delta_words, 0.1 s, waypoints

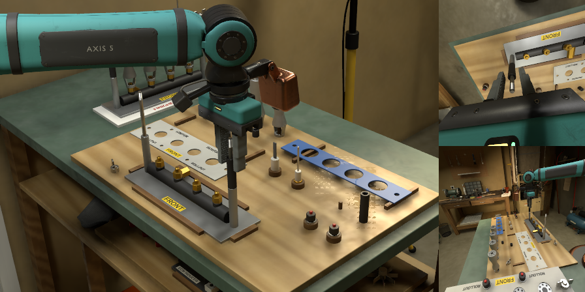R -7 598 1031, 0 100 0, -64 0 77, 30. Camera 1608, -2 48 87, 100 5 0

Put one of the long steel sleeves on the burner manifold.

R up 1 tipaway 0
